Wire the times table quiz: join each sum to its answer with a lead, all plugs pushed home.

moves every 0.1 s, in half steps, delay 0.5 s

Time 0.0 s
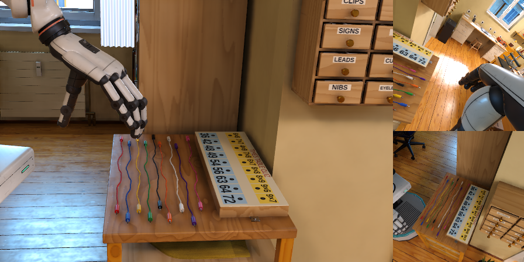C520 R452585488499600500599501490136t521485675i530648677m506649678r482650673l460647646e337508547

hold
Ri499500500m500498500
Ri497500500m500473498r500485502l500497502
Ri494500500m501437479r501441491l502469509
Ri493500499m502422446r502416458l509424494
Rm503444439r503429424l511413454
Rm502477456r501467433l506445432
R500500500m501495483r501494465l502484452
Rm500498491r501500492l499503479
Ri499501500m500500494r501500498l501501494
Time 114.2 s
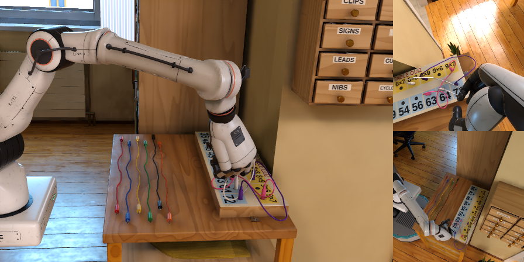C520 R520624537473566570562568461003t525549655i525585657m509562605r486557594l469556585e416555534

R469502500482566537500i501500500
R468504502479566534500
R466504504475566533500i500500499
R466506504472564530500
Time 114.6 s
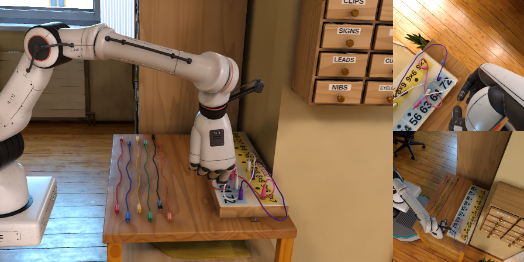C520 R515625535492564577509577437003t525549655i525585657m509562605r486557594l469556585e414553535

R467510506470566529500i499500500
R467512508466566528500
R467516508462564527500
R465524509459562524500
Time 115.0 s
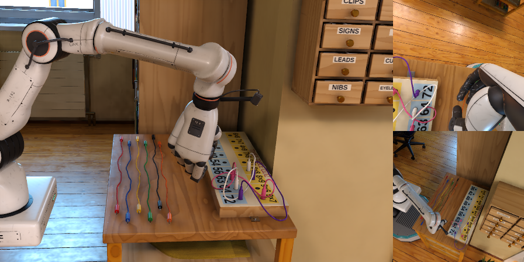C520 R510626534513575565456563436003t525549655i526585657m509562605r486557594l469556585e411551539

R463532509455564523500
R459544506452562525500
R459556506452556527500
R465572501468534527500
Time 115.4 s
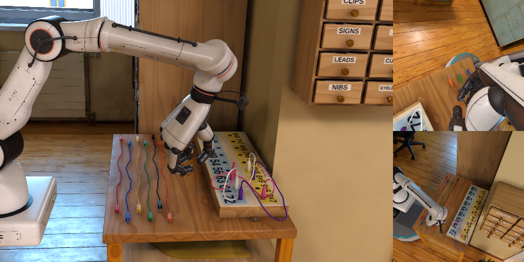C520 R503629533523591533417536458003t525549655i525585657m509562605r486557594l469556585e411551543

R470580496487514526500
R479570494499504518500
R486550498501500511500
R494526500
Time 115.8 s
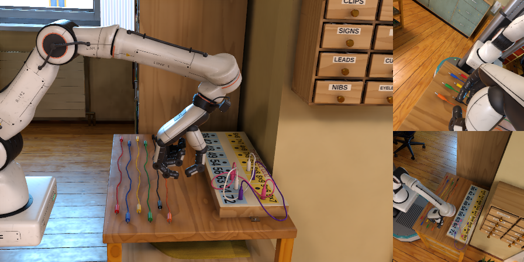C520 R495637531513599489401512494003t525549655i525585657m509562605r486557594l469556585e416554548

R498506501501500502500
R498498499
hold
hold
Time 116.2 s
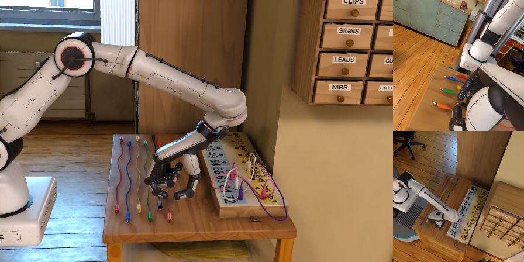C520 R489653530495597478400496505003t525549655i525585657m509562605r486557594l469556585e426561549

hold
R499500496500496500500
R498502485499492502500
R498506477499490504500
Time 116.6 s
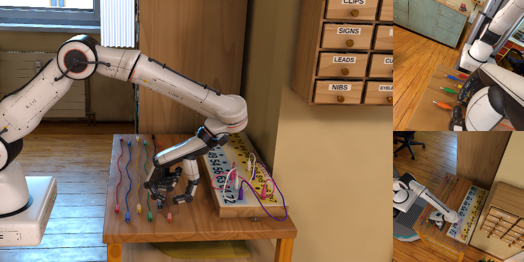C520 R488655530493597478400494505003t525549655i525585657m509562605r486557594l469556585e428563549

R498514475500490506500
R499518479500492506500
R500520485499494502500
R498520491
R497516497500498500500
